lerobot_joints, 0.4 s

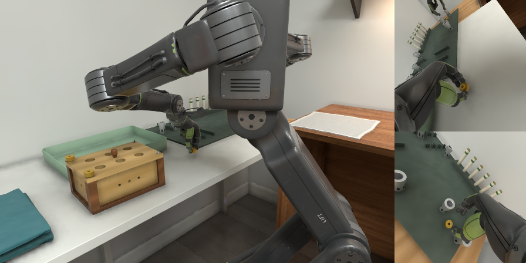R joints 103 132 -118 64 127 -52 -73, 49 -734 840, 0 0 -100, 98 -20 0, 35, tips 15 22 124, 24 72 125, 6 72 125, -10 40 66, -21 40 59. L joints 70 -6 -111 93 64 -35 7, 229 -212 794, -1 -2 -100, 22 98 -2, 18, tips 17 -31 124, 23 -66 126, 6 -62 125, -10 -43 56, -22 -42 51. Torso joints 435. Base. Camera -26 768 1192, 22 -92 -31, -97 -22 -3
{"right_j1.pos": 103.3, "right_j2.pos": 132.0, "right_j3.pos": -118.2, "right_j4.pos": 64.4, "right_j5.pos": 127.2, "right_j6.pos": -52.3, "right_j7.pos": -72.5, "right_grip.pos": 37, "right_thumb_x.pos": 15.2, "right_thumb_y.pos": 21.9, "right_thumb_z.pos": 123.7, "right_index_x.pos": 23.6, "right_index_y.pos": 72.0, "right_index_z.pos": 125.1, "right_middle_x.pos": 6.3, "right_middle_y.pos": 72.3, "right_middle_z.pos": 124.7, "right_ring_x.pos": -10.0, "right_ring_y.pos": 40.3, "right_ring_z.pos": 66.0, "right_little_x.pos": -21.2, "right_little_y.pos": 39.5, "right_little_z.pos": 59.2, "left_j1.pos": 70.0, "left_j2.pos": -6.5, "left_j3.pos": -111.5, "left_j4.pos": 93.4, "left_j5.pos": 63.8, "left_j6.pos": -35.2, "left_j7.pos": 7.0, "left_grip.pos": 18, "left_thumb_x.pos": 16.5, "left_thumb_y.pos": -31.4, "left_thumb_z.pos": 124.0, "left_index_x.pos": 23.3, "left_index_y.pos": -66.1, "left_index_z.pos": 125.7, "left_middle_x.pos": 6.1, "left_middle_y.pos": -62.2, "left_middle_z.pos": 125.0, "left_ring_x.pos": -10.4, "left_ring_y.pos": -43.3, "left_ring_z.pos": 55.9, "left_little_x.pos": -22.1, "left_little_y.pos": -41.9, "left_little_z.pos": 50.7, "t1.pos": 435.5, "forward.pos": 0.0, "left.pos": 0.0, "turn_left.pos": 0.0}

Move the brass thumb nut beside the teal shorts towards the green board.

{"right_j1.pos": 103.4, "right_j2.pos": 132.0, "right_j3.pos": -118.2, "right_j4.pos": 64.4, "right_j5.pos": 127.2, "right_j6.pos": -52.3, "right_j7.pos": -72.6, "right_grip.pos": 37, "right_thumb_x.pos": 15.3, "right_thumb_y.pos": 21.8, "right_thumb_z.pos": 123.8, "right_index_x.pos": 23.7, "right_index_y.pos": 71.7, "right_index_z.pos": 125.1, "right_middle_x.pos": 6.3, "right_middle_y.pos": 72.3, "right_middle_z.pos": 124.7, "right_ring_x.pos": -10.1, "right_ring_y.pos": 40.4, "right_ring_z.pos": 65.6, "right_little_x.pos": -20.9, "right_little_y.pos": 39.5, "right_little_z.pos": 59.2, "left_j1.pos": 67.4, "left_j2.pos": -6.1, "left_j3.pos": -110.9, "left_j4.pos": 92.1, "left_j5.pos": 62.8, "left_j6.pos": -35.8, "left_j7.pos": 5.2, "left_grip.pos": 2, "left_thumb_x.pos": 17.5, "left_thumb_y.pos": -37.4, "left_thumb_z.pos": 121.9, "left_index_x.pos": 22.5, "left_index_y.pos": -61.0, "left_index_z.pos": 124.4, "left_middle_x.pos": 6.1, "left_middle_y.pos": -60.5, "left_middle_z.pos": 124.5, "left_ring_x.pos": -10.6, "left_ring_y.pos": -43.1, "left_ring_z.pos": 55.8, "left_little_x.pos": -21.7, "left_little_y.pos": -41.8, "left_little_z.pos": 51.0, "t1.pos": 435.9, "forward.pos": 0.0, "left.pos": -0.1, "turn_left.pos": 0.0}
